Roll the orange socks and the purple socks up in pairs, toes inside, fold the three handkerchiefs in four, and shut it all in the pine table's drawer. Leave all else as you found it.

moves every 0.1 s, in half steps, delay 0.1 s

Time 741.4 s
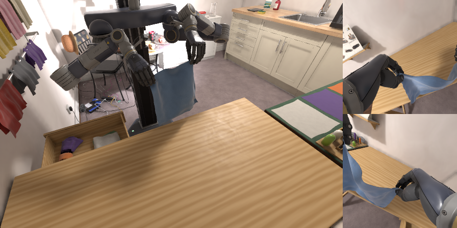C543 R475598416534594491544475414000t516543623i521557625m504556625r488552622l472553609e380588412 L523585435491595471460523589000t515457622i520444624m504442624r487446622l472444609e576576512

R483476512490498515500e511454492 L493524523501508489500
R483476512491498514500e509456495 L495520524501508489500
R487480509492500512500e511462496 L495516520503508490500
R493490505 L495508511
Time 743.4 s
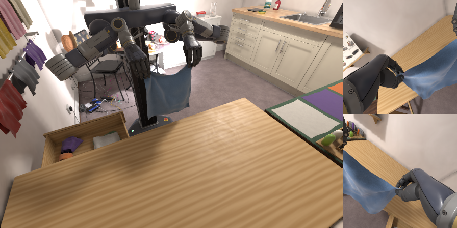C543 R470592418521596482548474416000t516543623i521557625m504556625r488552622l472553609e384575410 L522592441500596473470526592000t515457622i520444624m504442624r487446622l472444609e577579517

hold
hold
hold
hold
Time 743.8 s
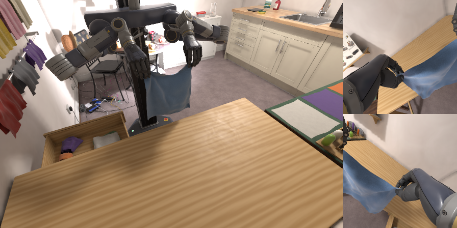C543 R470592418521596482548474416000t516543623i521557625m504556625r488552622l472553609e384575410 L522592441500596473470526592000t515457622i520444624m504442624r487446622l472444609e577579517

hold
hold
hold
hold
R499518502502498501500 L499518502502500501500
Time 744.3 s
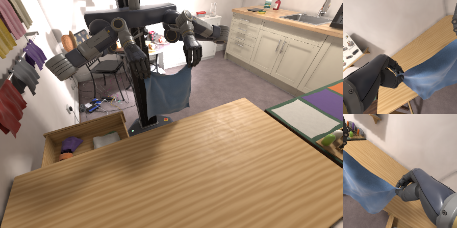C543 R470592418521596482548474416000t516543623i521557625m504556625r488552622l472553609e384575410 L522592441500596473470526592000t515457622i520444624m504442624r487446622l472444609e577579517

R497538501503498504500 L501538503504502502500
R496548498505498504500 L501548503505502503500
R496552498505498503500 L501550503506502501500e500526518
R497556501505498503500 L499554502506502501500
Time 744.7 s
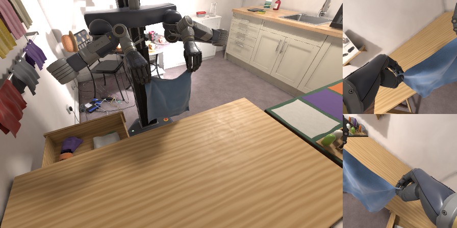C543 R470600418519597486550478416000t516543623i521557625m504556625r488552622l472553609e382580410 L522600441498597476470523593000t515457622i520444624m504442624r487446622l472444609e577584519

R497556501504498502500e480532510 L499556502506502501500
R497556501504498502500e479530512 L499556502504504502500
R496556500505498503500e478532514 L502556501504502502500
R497556501 L502556501
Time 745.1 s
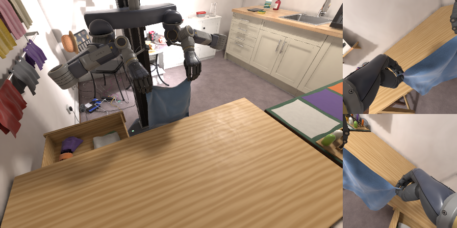C543 R469613418517598489552482416000t516543623i521557625m504556625r488552622l472553609e378587413 L522613442497598480472518594000t515457622i520444624m504442624r487446622l472444609e576591523

R500556500 L500556500
R500560500 L499560502
R498560499e486530515 L500562500
R500560500e486526515 L501560498e487532523
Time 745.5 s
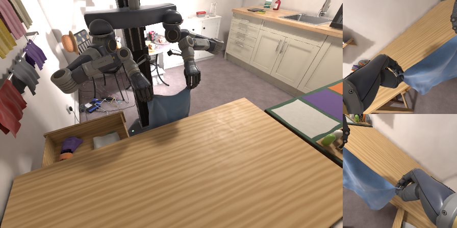C543 R469626417517598491552483416000t516543623i521557625m504556625r488552622l472553609e375595416 L523626441496598481472518594000t515457622i520444624m504442624r487446622l472444609e573600528

R501560498 L501558498e488526521
R502556496 L502556496
R500552496 L502552496
R501544494 L500544496
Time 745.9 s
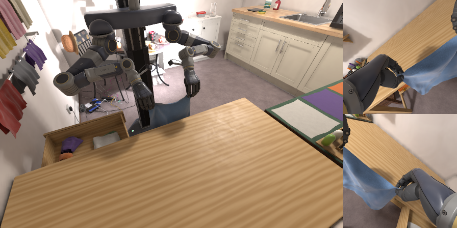C543 R470639417517598490552483416000t516543623i521557625m504556625r488552622l472553609e372601419 L523639440497598481472518594000t515457622i520444624m504442624r487446622l472444609e570607532

R503536495 L503536495
R505530489495500497500 L505530489496500498500
R508528484491500496500e495510506 L508528484490500497500
R509524476490500493500 L511524477488500497500
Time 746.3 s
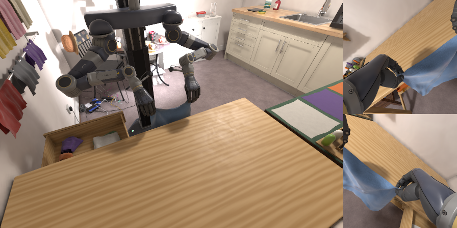C543 R471647414518598488552480417000t516543623i521557625m504556625r488552622l472553609e371606422 L524647438497598479472520594000t515457622i520444624m504442624r487446622l472444609e568612535

R513522468490500493500 L515522469488500497500
R515520463492500494500 L518520462488500497500
R518516458490500493500 L520516459488500497500
R521510457490500493500 L520510459488500497500e497508483
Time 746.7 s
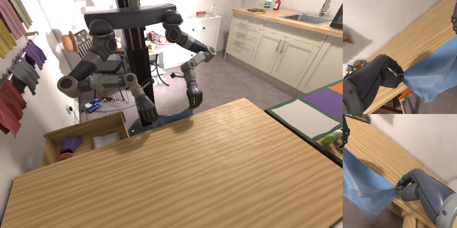C543 R474652406522596481551472419000t516543623i521557625m504556625r488552622l472553609e371609424 L528652430499595470473528592000t515457622i520444624m504442624r487446622l472444609e565616536

R520506459490500493500 L519506460488500497500e498506481
R519502460 L519502460e498506477
R518500462495500497500 L517498459495500497500e500504471
R517498459 L517498459
